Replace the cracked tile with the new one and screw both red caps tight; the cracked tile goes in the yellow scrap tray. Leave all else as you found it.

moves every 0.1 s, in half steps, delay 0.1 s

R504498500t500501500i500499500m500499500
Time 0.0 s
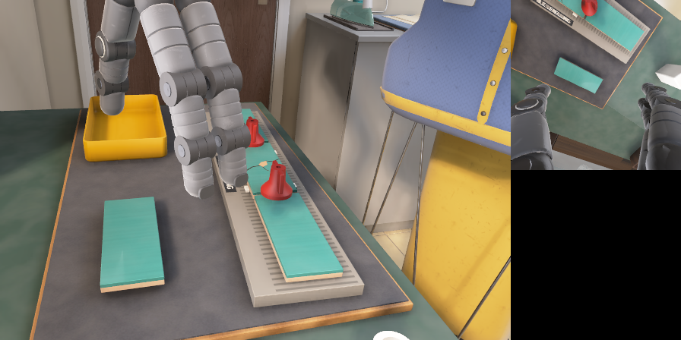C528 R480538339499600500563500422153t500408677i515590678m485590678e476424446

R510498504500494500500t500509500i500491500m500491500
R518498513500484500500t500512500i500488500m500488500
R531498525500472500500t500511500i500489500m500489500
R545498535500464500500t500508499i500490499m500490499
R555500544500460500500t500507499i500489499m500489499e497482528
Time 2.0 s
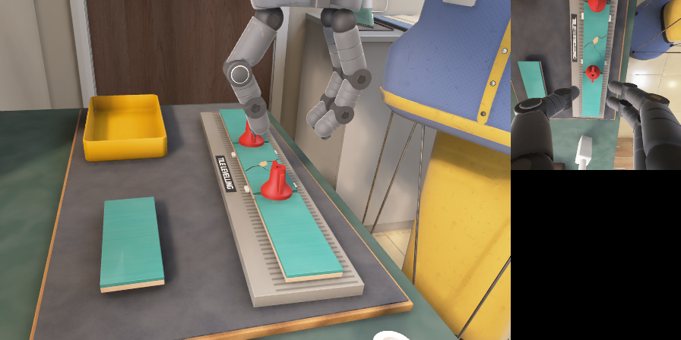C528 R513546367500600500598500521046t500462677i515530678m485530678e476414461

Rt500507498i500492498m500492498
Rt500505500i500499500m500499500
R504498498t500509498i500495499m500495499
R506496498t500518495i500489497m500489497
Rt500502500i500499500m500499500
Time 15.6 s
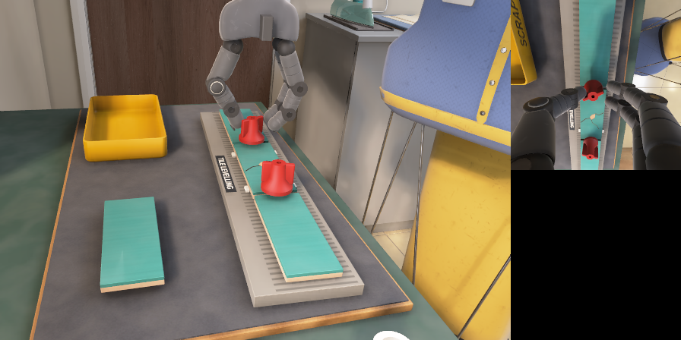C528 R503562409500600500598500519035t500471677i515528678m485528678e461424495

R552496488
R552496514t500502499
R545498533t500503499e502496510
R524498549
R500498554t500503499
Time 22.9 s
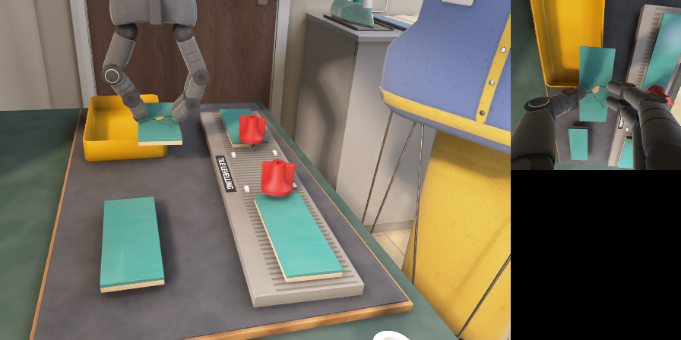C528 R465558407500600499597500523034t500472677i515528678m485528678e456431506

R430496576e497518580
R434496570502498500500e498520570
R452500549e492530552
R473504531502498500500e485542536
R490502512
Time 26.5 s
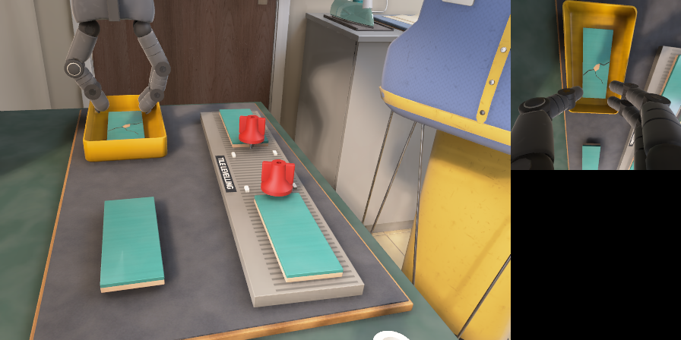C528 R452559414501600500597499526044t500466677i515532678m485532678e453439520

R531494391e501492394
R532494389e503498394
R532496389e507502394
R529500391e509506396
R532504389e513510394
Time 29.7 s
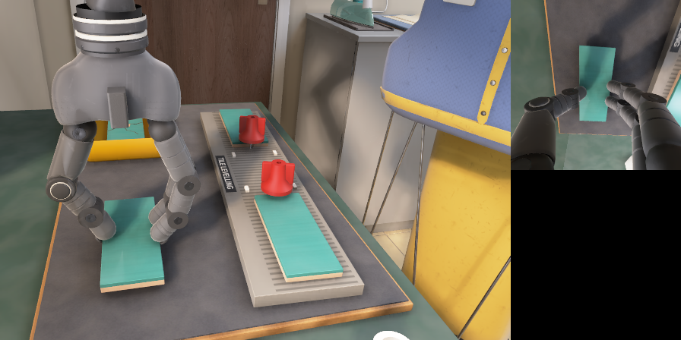C528 R470569348501600500597500526034t500472677i515529679m485528679e462444451

Rt500529487i500475491m500475491
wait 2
R502488502
R502470502
R506450504e510470510
R510440512500502502500
R519450533
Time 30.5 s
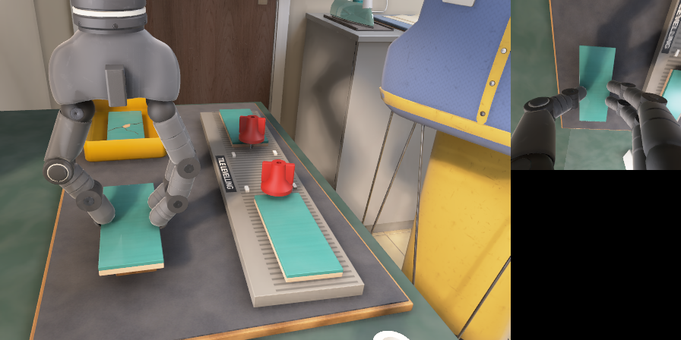C528 R470563349500600500597500525034t500472677i515528679m485528679e463441453

R526470553500502502500
R536488573
R543496585500502500500e480492567
R547498594500504500500e482492571
R547496596
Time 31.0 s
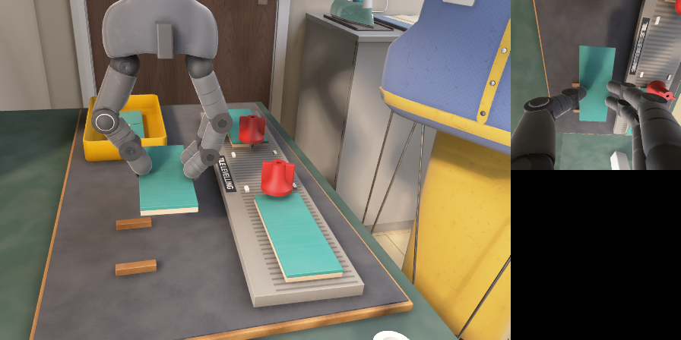C528 R478558366499600499597502523034t500472677i515528679m485528679e460435466

R547498590502502502500
R546504579
R544518555502502500500e489508528
R541530533502502500500e492514506
R532528515502502500500e494516492
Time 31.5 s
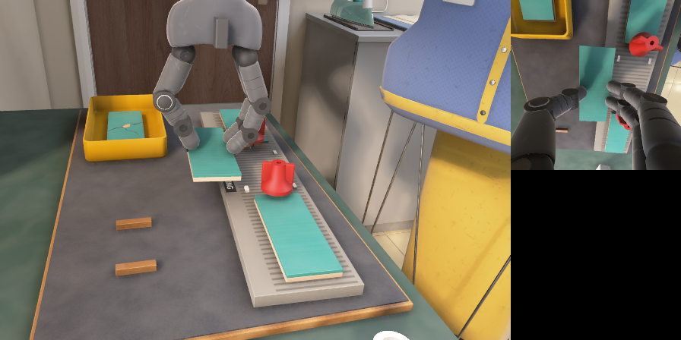C528 R489561386497600498598503521034t500472677i515528679m485528679e457434481

R524520507500502500500e494516492
R514510502
hold
hold
hold
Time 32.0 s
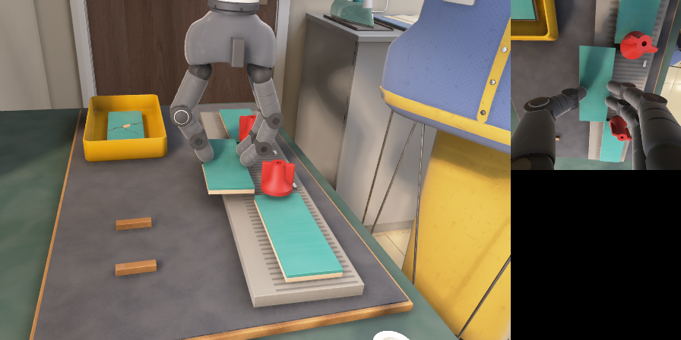C528 R493565387497600499598503520034t500472677i515528679m485528679e456437480

hold
R506500500502500500500
R508502502
R512502502
R514500502
R514498502
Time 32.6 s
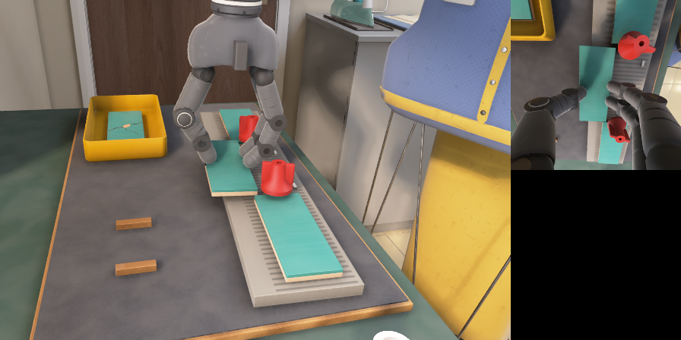C528 R494566387497600499598503520034t500472677i515528679m485528679e456437479

R514496502
R516496501
R516498501
R514498502
R514496502
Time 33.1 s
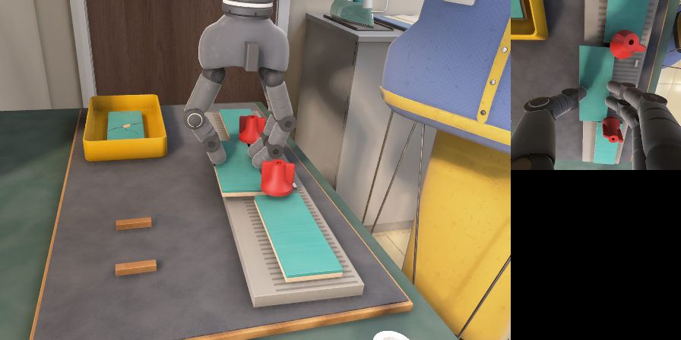C528 R497566388497600499598503520034t500472677i515528679m485528679e456437478

R514496502
R514496502
R516498503
R516498501
R514498500
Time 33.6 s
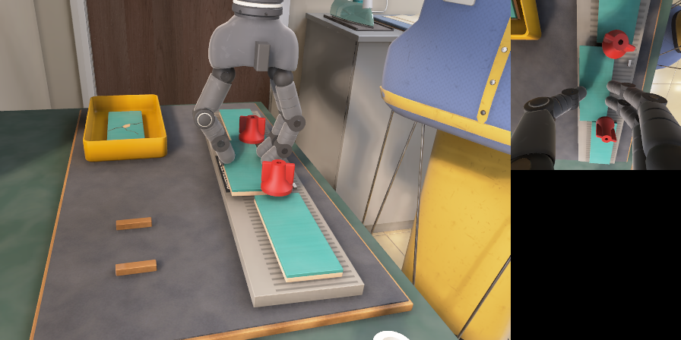C528 R500566389497600499598503520034t500472677i515528679m485528679e456437477

R514496502
R514496502
R514498502
R514498502
R514498502e502498498
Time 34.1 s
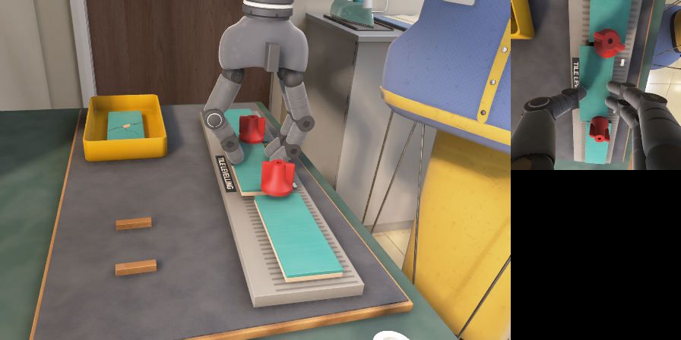C528 R503567389497600499598503520034t500472677i515528679m485528679e456437476

R514496502
R516496503
R514496502
R512498502
R508502500502500496500
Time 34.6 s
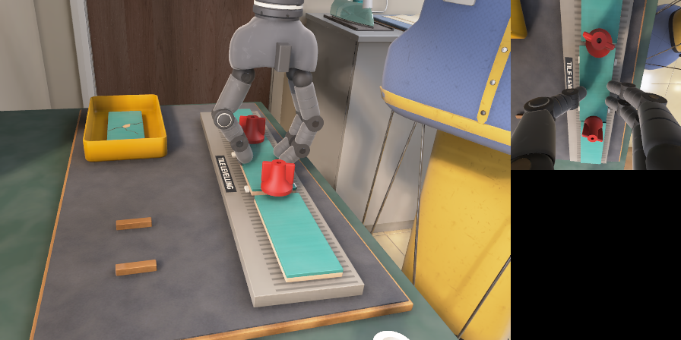C528 R506567390497600499598503520034t500472677i515528679m485528679e457436475

R502504498502500492500
R500504498
hold
hold
R504496500
hold
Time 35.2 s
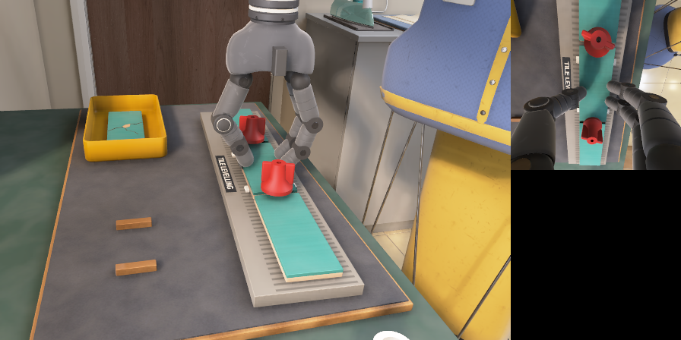C528 R506568390501600500598499520034t500472677i515528679m485528679e456438476

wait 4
R504498500t500526489i500478492m500477492
Rt500514495i500488496m500488496
Rt500500499i500499499m500499499
Rt500495500i500504500m500504500
Rt500494500m500504500
Ri500504500m500504500
Rt500498500
hold
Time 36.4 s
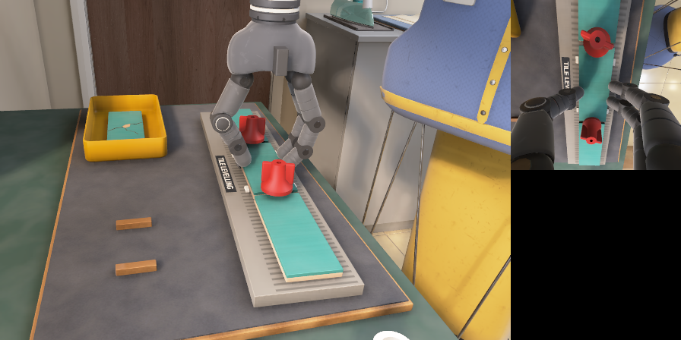C528 R507568390501600500598499520041t500468676i515531678m485531678e456438475

R502490500
R502474500
R502456500500488500500t500502500i500498500m500498500
R504440500500468500500t500511497i500491498m500491498
R510440496500444500500t500503499i500497499m500497499e520458515
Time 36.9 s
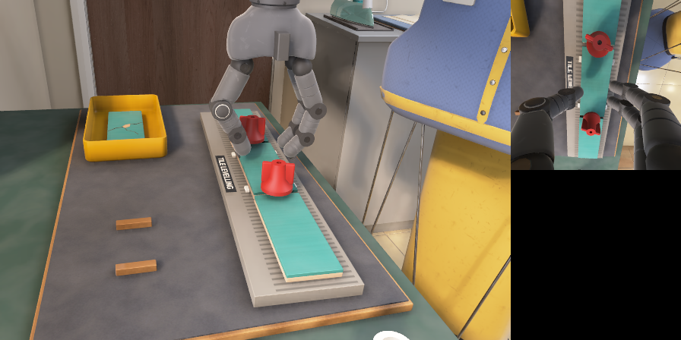C528 R506562390501600500596499526041t500468676i515531678m485531678e457436477

R518458491500424500500t500513497i500490498m500490498e520462499
R531476481500414502500t500497502i500502501m500502501e521472479
R543492471500410502500t500505499i500496499m500496499e519482459
R547502469500418500500t500494502i500504501m500504501e519488455
R539504475500432500500m500503501e513492464
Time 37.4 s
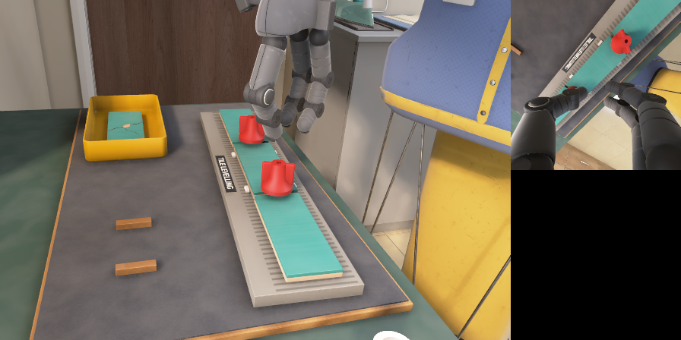C528 R513554386500600500556500583027t500475675i515525677m485525677e463426474

R526502487498454500500e507498480
R512500494498478500500
hold
hold
hold
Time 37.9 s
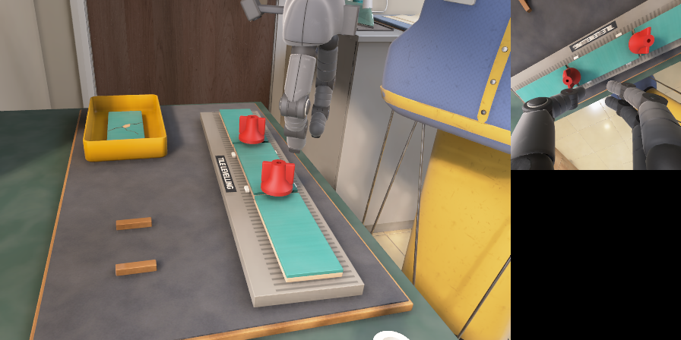C528 R517555383500600500531500595034t500471676i515528678m485528678e465425468

R494512504500502498500
R486526506
R488530506
R498522498
R519510483
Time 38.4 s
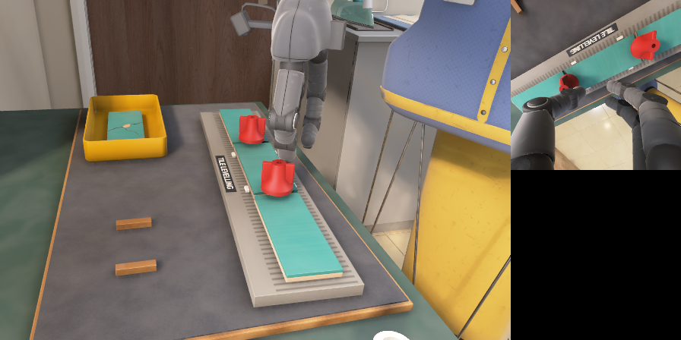C528 R515560384501600500532500595035t500471676i515528678m485528678e463428469

R531502467
R520498453e515500456
R498498448e513502466
R473498457t500497501e503508484
R457500475e492510504
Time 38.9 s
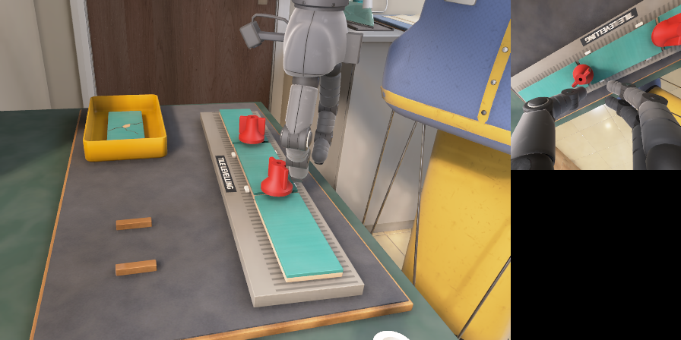C528 R517561374501600500532500595033t500472676i515528678m485528678e466429460

R450498500e485508526
R453498521t500497500e483506539
R469498541e482504547
R490498552
R516498551t500502500
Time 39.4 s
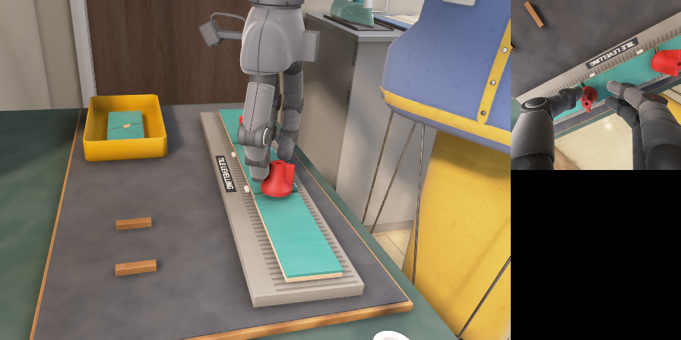C528 R506562378501600500531500595039t500467677i515528678m485528678e463430466

R537498539t500504499
R551498518t500505499
R558498498t500505499
R551500474t500503500e515498454
R533500455e518500451
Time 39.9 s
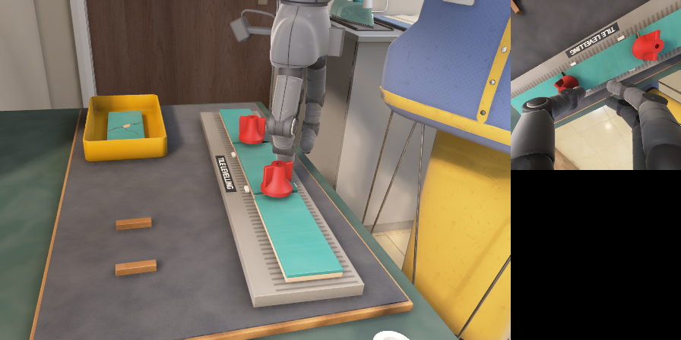C528 R516562383500600499532500595034t500472676i515528678m485528678e463430468

R508498446e513504458
R486498450
R463498465t500497501
R452500484t500496501
R452500508t500496501
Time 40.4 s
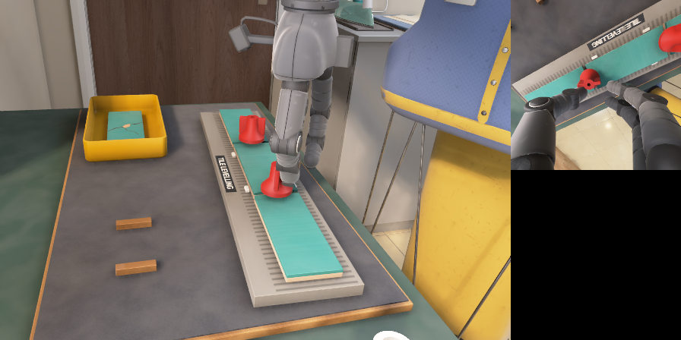C528 R513562372501600500532500595032t500473676i515528678m485528678e466430459

R459498531t500496500
R478498547e484498550
R500498552
R527498545
R543498533t500503500
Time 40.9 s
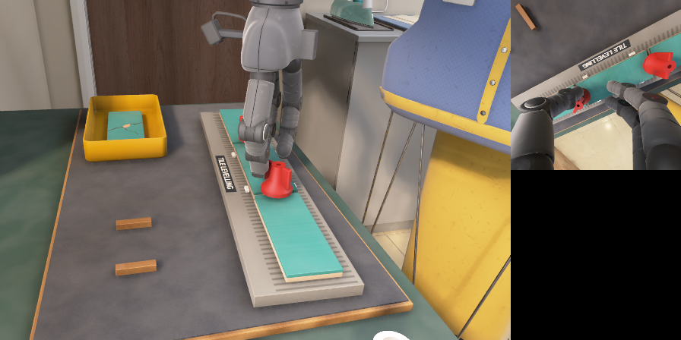C528 R507562381501600499532500595039t500466677i515528678m485528678e462430469

R554498510t500504499
R556498486t500504500
R543498463e518500451
R526498449e518500451
R498498446e509506464
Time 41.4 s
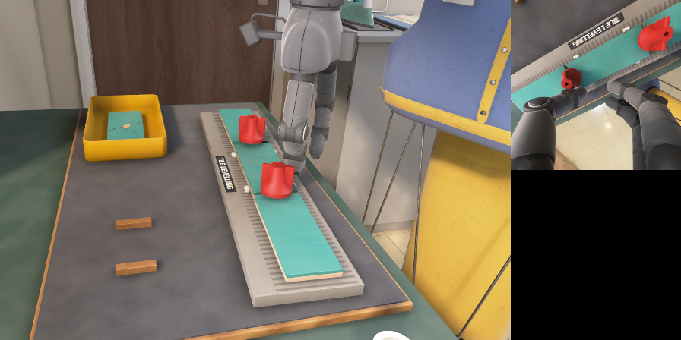C528 R518562380500600500532500595032t500473676i515528678m485528678e464429464

R475500455t500497500e501510482
R457500475
R450500494t500496501
R453498519
R467498539t500498501
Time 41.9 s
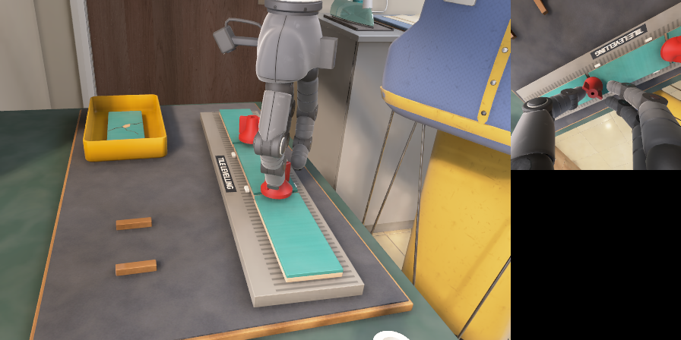C528 R509563372501600500532500595035t500470677i515528678m485528678e465430461

R490498552
R512498552e491496538
R535498541t500502499
R549498524t500503499
R556498498t500504499
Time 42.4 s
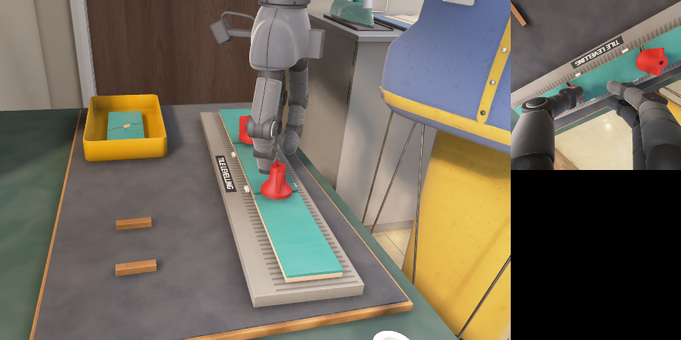C528 R510562384500600499532501595038t500468677i515528678m485528678e462430471

R553498476
R535500457
R514500446e513504454
R488498450e509504470
R467498461t500498500e500506490
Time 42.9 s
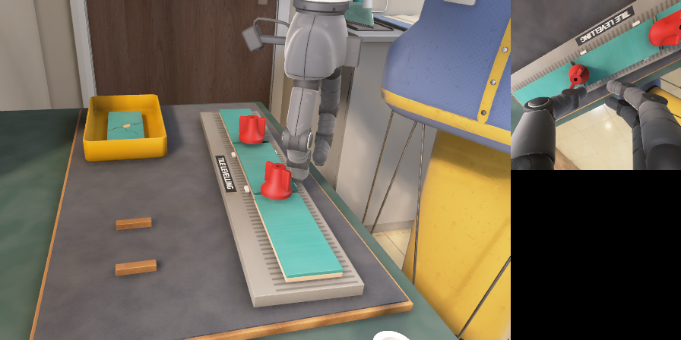C528 R518563376500600500532500595033t500473676i515528678m485528678e465430460

R452498484t500497500
R450498504t500497500
R459498529t500497500
R479498537
R506496500
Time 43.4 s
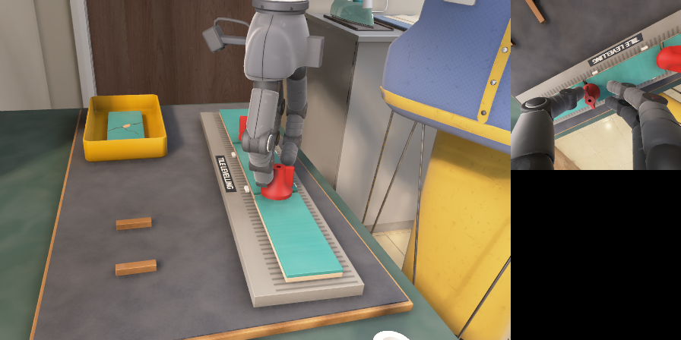C528 R507563376501600500531500595037t500469676i515528678m485528678e463431464

R523496457t500499500i500497500m500496500e517500455
R525498453i500496500m500495500
R513500480m500495500
R502500500i500496500m500495500
Ri500496500m500495500
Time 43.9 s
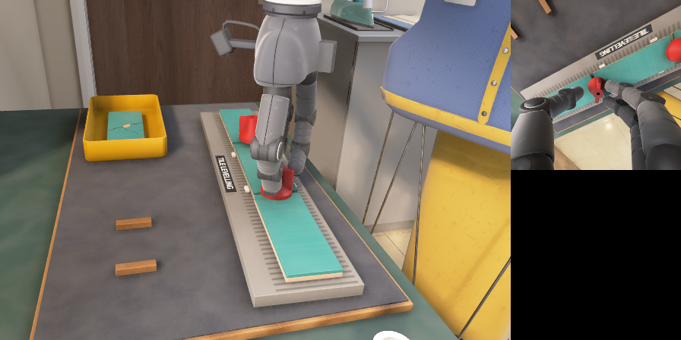C528 R510563370500600500532500595034t500468676i515524678m485523678e465430459

Rm500495500
Ri500496500m500495500
Ri500496500m500495500
Rm500495500
Ri500496500m500495500
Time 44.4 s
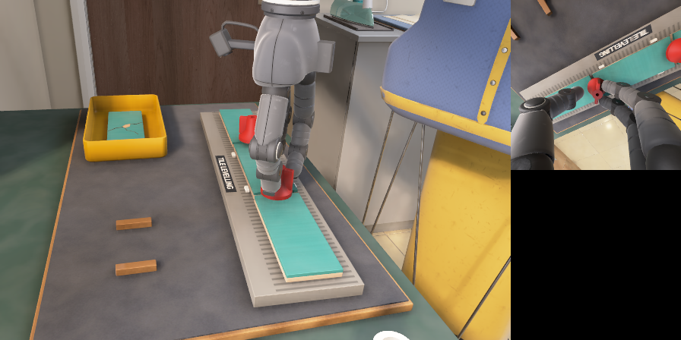C528 R510563370501600500532500595028t500468676i515519678m485516678e465431460

Ri500496500m500495500
Rm500499500
Ri500496500
Rt500502500i500499500m500497499
R502498500500504500500t500512497i500492497m500489496
R502498500500506500500t500522493i500485493m500482492
R502498498500514500500t500526489i500480490m500477489
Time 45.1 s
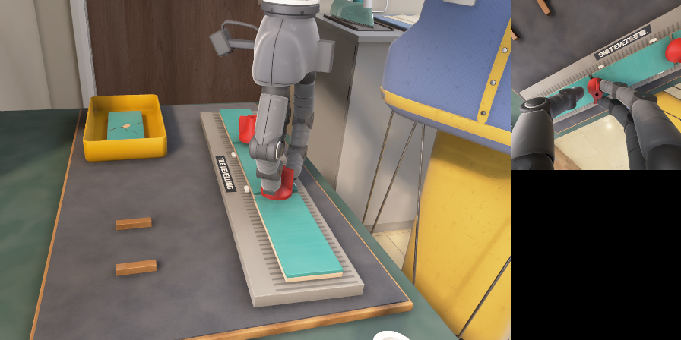C528 R510563371501600500533500595021t500470676i515515678m485513678e465431460

R502496496500526500500t500518493
R500496496500546500500t500517493i500480492m500476490
R500496496500568500500t500517493m500477490e490516502
R500496498500586502500
R500496498502596502500i500480491
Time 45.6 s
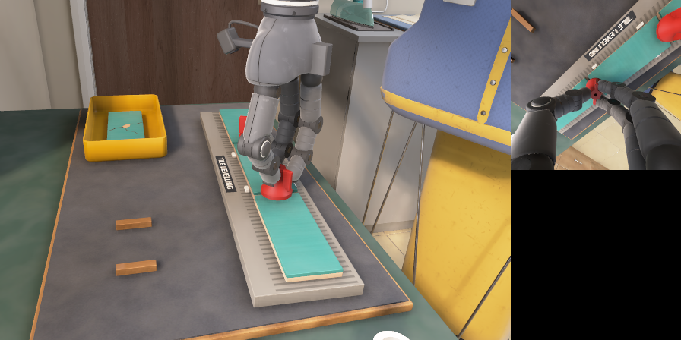C528 R510563371501600500561499579007t500481673i515511677m485509678e463433460

R498496498502600500500e486526506
R498496498500602500500
R498496500500596502500
R500496500502582502500e490518502
R500496500502568502500
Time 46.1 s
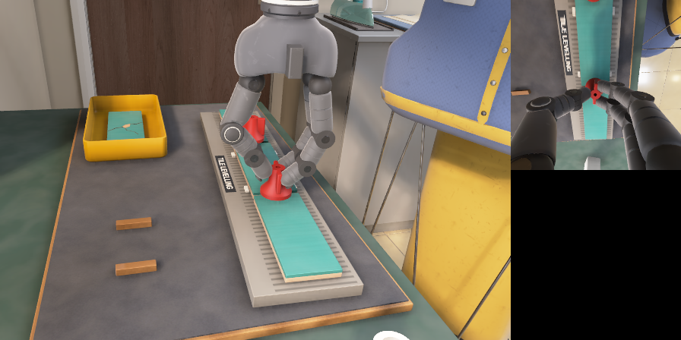C528 R510563371501600500600499505007t500480673i515510677m485509678e460439461

R500496502502562502500
R500496502500562500500e492512506
R500496502500562500500
R500496504502556502500t500519492i500483492
R500498504502542502500i500484492m500476488
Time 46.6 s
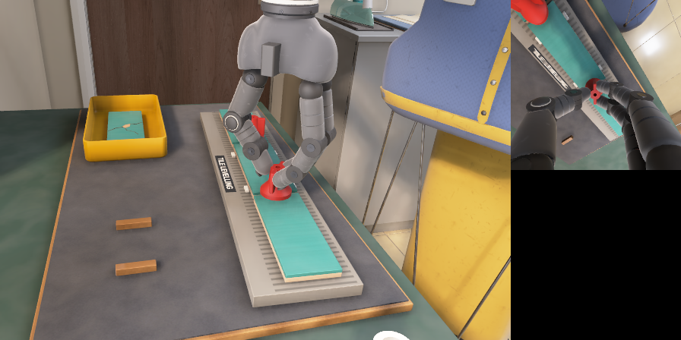C528 R510563371501600499587499450007t500480674i515508677m485510678e458442461

R500498502502530500500i500486493m500474487
R498498502502524500500
R502498500500494500500
Ri500489494m500472486
Rt500521491i500486494m500471486
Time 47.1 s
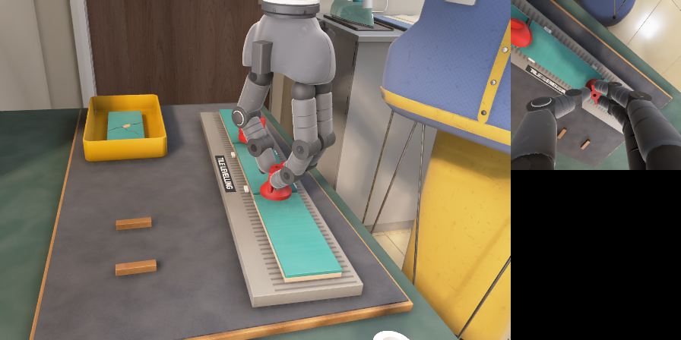C528 R510563371501600499575499434007t500480674i515506676m485512679e458444461

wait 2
Rt500513495i500492496m500482493
Rt500502499i500499499m500497499
Rt500499500i500502500m500501500
Rt500498500i500502500m500502500
hold
R502498500500500502500m500500499
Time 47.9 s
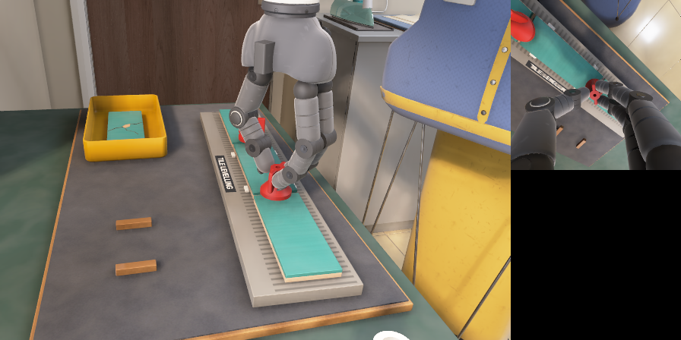C528 R510563371501600499577499436011t500478674i515508677m485513679e458444461

R502490500t500494501i500509500m500507499
R502472500t500490501i500521500m500518498e508476508
R504456504500492500500t500492502i500524501e522442515
R506456512500468500500t500497501i500514501m500509499e525434521
R505464530500442500500t500501501i500504501m500502500e515450534
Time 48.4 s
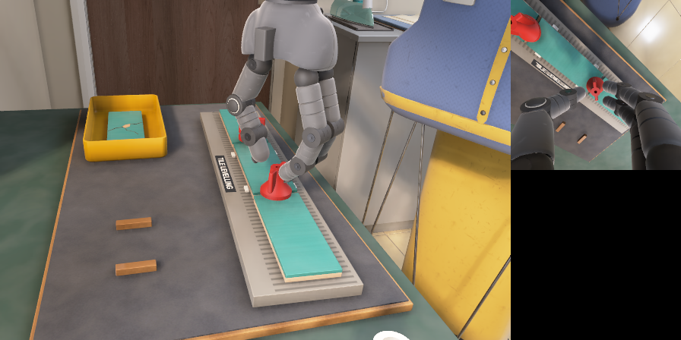C528 R510559371501600499579499438034t500470675i515525677m485527678e460438463

R502480562500418500500i500498501m500498501e500470556
R499492588500404500500e490480574
R501496604500398500500e487484586
R503496608500398500500e489488590
R505498608502398502500e481504593
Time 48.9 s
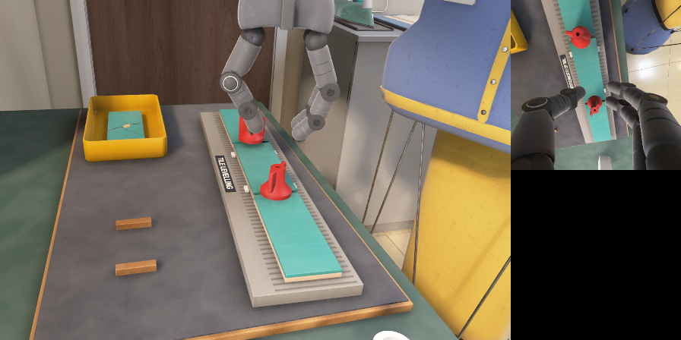C528 R510554388500600499600500506036t500470676i515528678m485528678e461428478

R503502604502402502500
R501504600502402500500
R501504588502406500500
R504504570502418500500e496506562
R505502546502436502500
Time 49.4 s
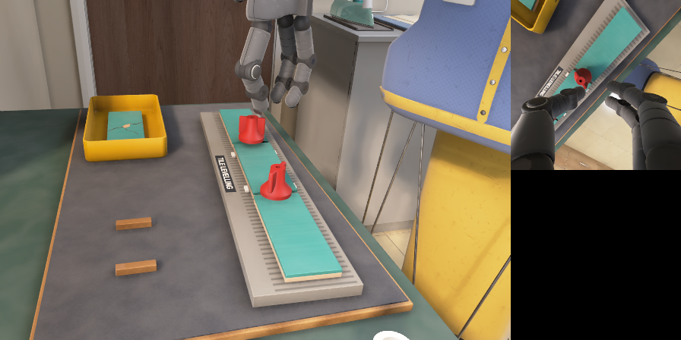C528 R509555415500600499558501581035t500470676i515528678m485528678e457430502

R505498520502464502500
hold
R502498500
hold
hold
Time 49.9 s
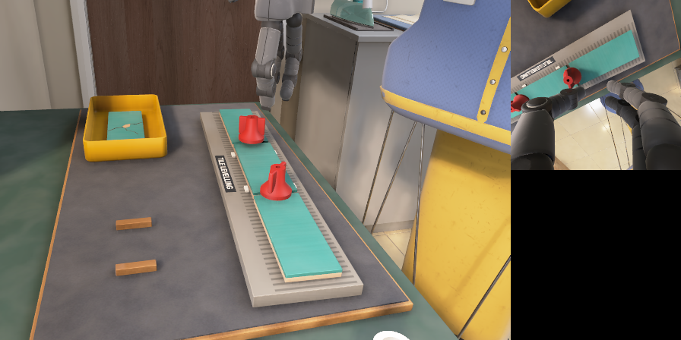C528 R510555421499600500532500595035t500471676i515528678m485528678e457429506

R500498500
R492510502500500498500
R484524505500498496500
R488528506
R500522498
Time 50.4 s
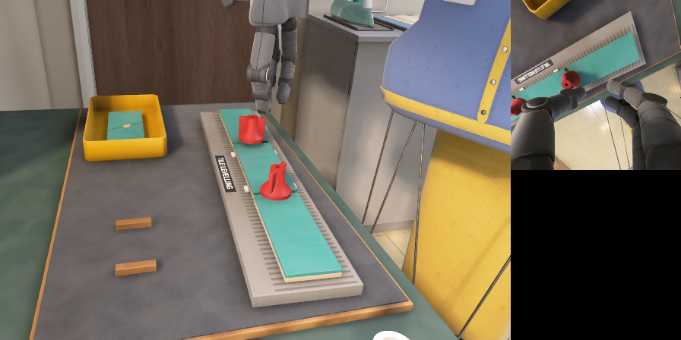C528 R508558422501600500531500595035t500471676i515528678m485528678e455432508

R519512483
R531502467e503494454
R520498453
R498498448
R473500457t500498501
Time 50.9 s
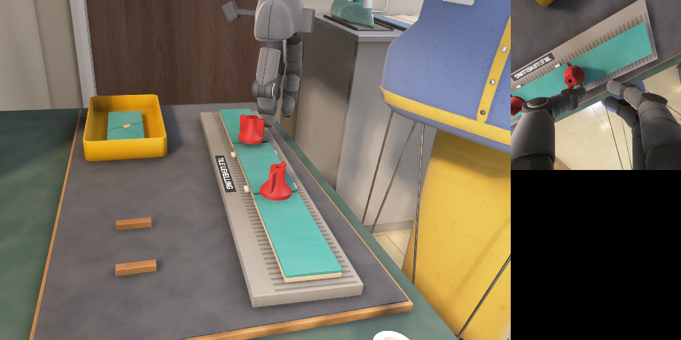C528 R510561416501600500531500595033t500472676i515528678m485528678e455433499

R457500475t500497501
R450498498
R455498521e492510552
R471496539e496506560
R490498550e496506560
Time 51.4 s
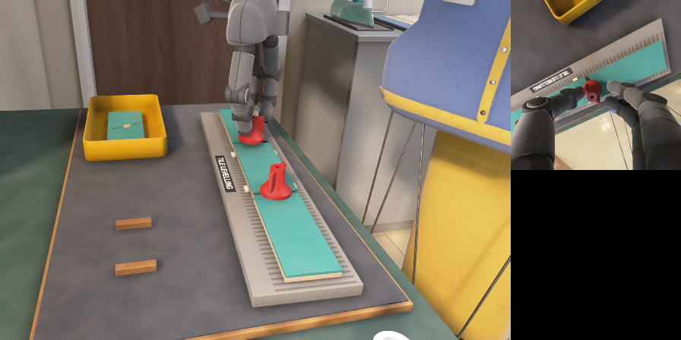C528 R500562412501600500531499595037t500469677i515528678m485528678e454435502

R516498551e499506546
R535498541t500502500e499502526
R549498520t500503500e502496496
R556498498t500504500
R551498472
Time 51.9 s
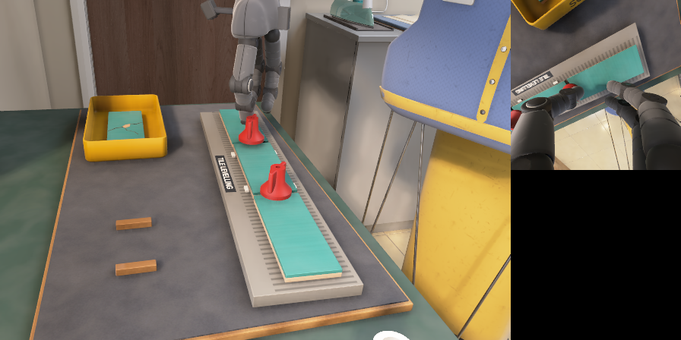C528 R503562423501600500531500595037t500469677i515528678m485528678e454435510

R535498453t500501500
R510498446
R486500450t500498500e499504470
R465500465e496506496
R453498482t500497500
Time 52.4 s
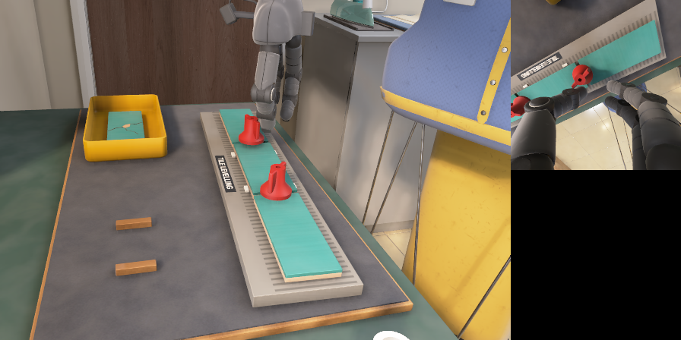C528 R509562413501600500531500595032t500473677i515528678m485528678e455433497

R452498510t500497500
R459498531t500497500
R479498545
R502498552
R527498547e501500536
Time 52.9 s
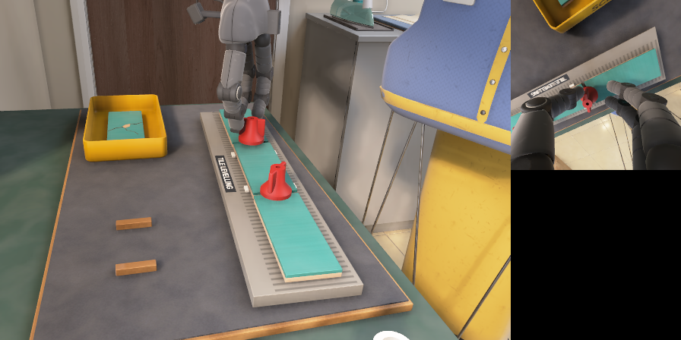C528 R498562416501600500531500595038t500468677i515528678m485528678e453436507

R543498533t500503499e504494512
R554498508t500504499e505490482
R554498486t500504499
R543498463
R526498449
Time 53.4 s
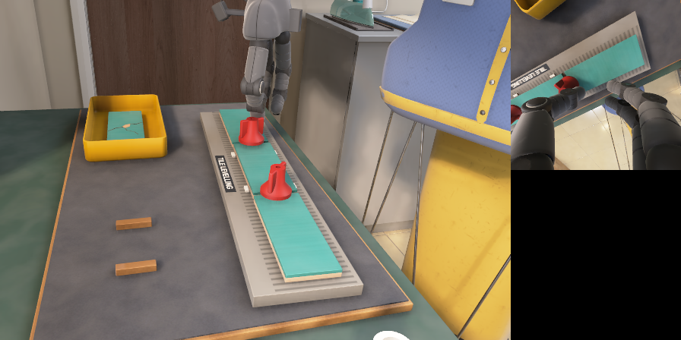C528 R508562422500600500531500595034t500471676i515528678m485528678e455434506

R498498446t500499501
R475500455t500498501e497506480
R457500475t500497502e494508508
R450498494t500496502
R455498519t500496501
